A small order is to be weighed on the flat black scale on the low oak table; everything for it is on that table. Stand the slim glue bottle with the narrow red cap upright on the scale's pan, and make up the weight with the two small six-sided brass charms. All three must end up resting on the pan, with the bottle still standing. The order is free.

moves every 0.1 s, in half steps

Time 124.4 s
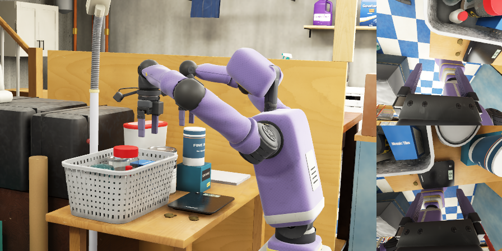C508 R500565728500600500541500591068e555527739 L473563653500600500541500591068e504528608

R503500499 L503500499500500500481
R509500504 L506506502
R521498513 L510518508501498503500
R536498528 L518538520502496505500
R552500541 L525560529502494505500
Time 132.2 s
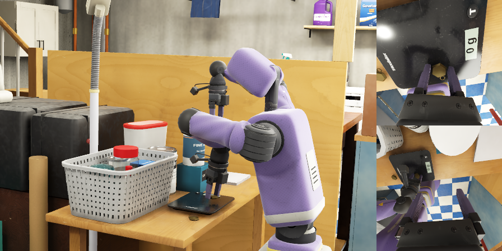C508 R526565749500600500541500591068e580533752 L524626713487598511568501573034e505553664

L501520498502502501515
L501508498
L502502496
hold
hold
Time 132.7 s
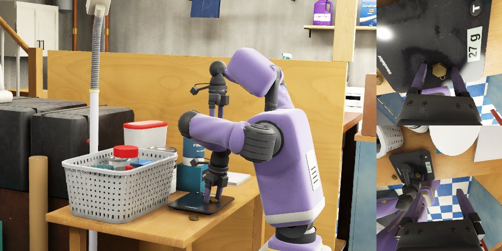C508 R526565749500600500541500591068e580533752 L524628713487598512569500572049e505555664

hold
L503486497
L506470491501500498500
L503452476499506497500
L497444460497512497500
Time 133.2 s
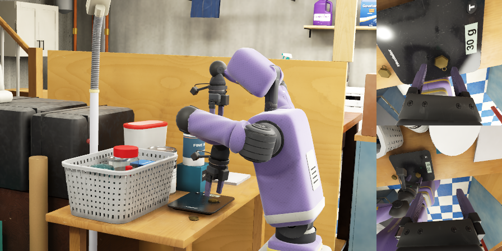C508 R526565749500600500541500591068e580533752 L524620710489599512571500570049e504551662

L486464445494522498500e474470453
Re496496498 L477490434493530497500e471484445
L473502429491534496500
L471506428491534496500
L473506429491534496500
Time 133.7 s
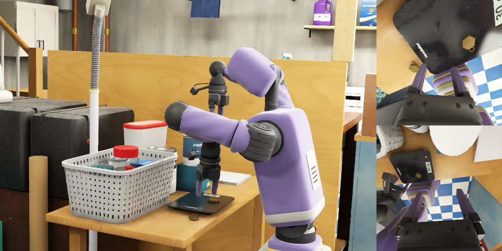C508 R526565749500600500541500591068e580533752 L518618692495600508588501547049e496547646

L473506429491534496500
L471504428491534496500
L473506429491534496500
L475520440493530497500e494506452
L478532454493524497500e494514472
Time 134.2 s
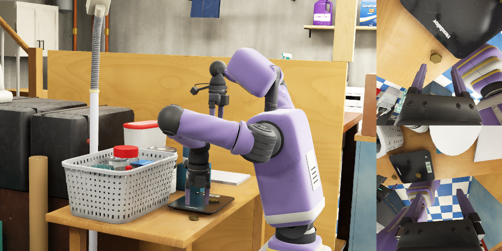C508 R527565749500600500541500591068e581533752 L510622675500600502598500518049e492548629

L488532478494514498500
L497526497
L499516502499502502500
L500506500
hold
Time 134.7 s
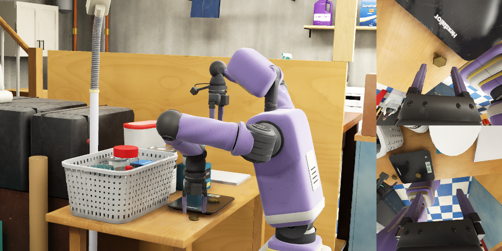C508 R526565749500600500541500591068e581533752 L509627674500600500599500513049e492551628

hold
L502506501
L502514501
L502520501
L502524501
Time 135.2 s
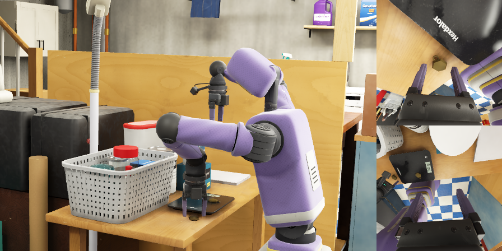C508 R526565749500600500541500591068e581533752 L509631675500600500599500514049e491553630

L502520501
L501512498
L501506498
hold
hold
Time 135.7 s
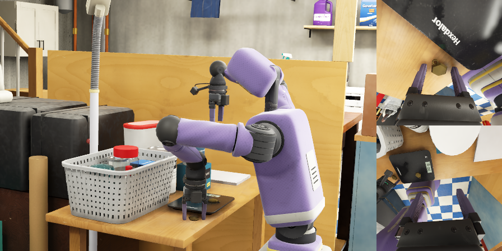C508 R527565749500600500541500591068e580533752 L509633675500600500599500513049e491555631

L501502498500500500497
hold
L501502498500500500497
L502502496500500500497
L502502496502500501497
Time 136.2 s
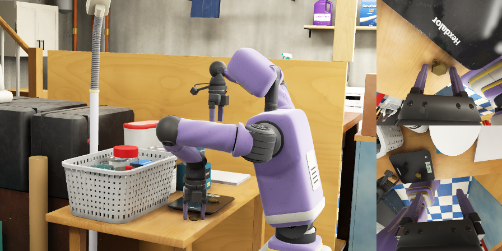C508 R526565749500600500541500591068e580533752 L509633675500600500599500513042e491555631

L501502498502500501497
L501502498500500500497
hold
L501502498500500500497
hold
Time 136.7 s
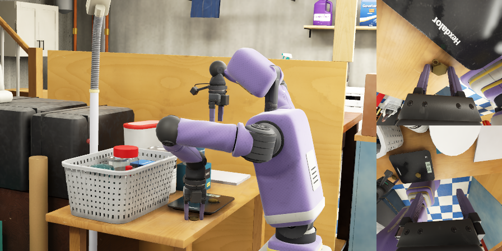C508 R526565749500600500541500591068e580533752 L509633675500600500599500513036e491556631

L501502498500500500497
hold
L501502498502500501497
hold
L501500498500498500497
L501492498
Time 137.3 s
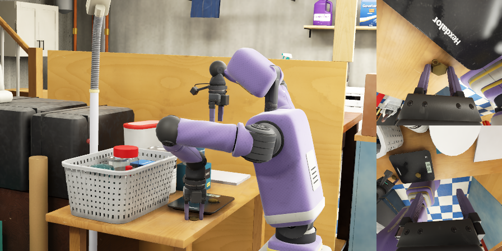C508 R526565749500600500541500591068e580533752 L509633675500600500599500514034e491556631

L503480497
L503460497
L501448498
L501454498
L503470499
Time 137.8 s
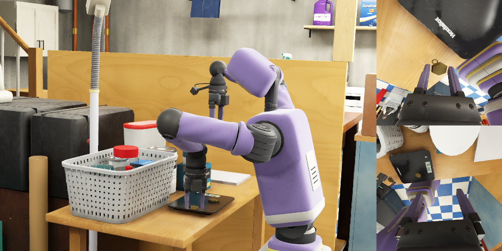C508 R527565749500600500541500591068e581533752 L509623675500600500599500514035e492550628

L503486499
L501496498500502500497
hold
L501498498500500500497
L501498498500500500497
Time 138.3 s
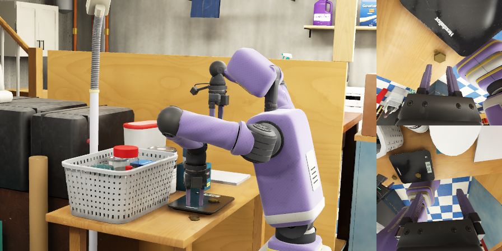C508 R526565749500600500541500591068e580533752 L509621675500600500599500514029e492549628

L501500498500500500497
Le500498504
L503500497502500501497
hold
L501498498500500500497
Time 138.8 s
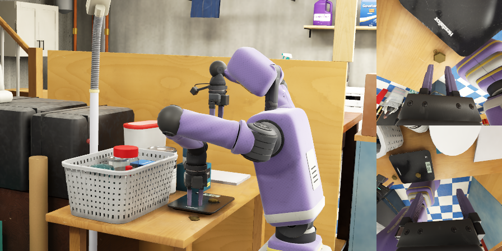C508 R527565749500600500541500591068e581533752 L509621675500600501599500513023e492548628

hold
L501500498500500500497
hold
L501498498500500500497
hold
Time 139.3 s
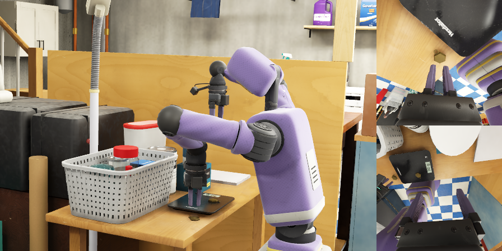C508 R526565749500600500541500591068e581533752 L509621675500600500599500514014e492548628

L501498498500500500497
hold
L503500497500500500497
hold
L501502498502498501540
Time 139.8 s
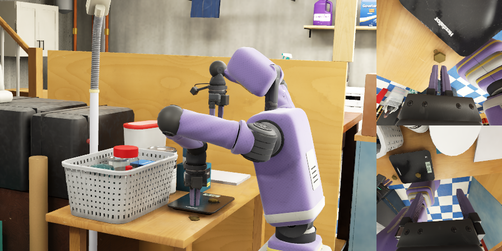C508 R526565749500600500541500591068e581533752 L509621675500600500599500514005e492548628

L502512496502494501540
L503522493500490500540
L503522493500488500539
L502518494500490500500
L503512497
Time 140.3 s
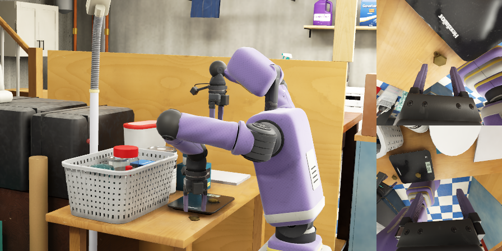C508 R526565749500600500541500591068e581533752 L509626674500600500598500522048e492551628

L501504498500498500500
L501500498
hold
hold
L503506499
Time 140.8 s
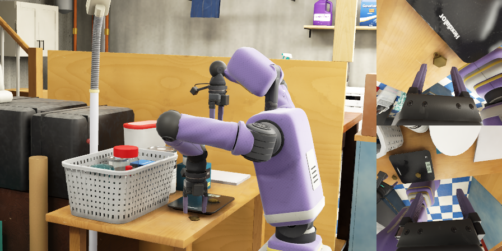C508 R526565749500600500541500591068e581533752 L509627674500600500597500523048e492552629

L502514501
L501520503
L502522501
L501518498
L501514498
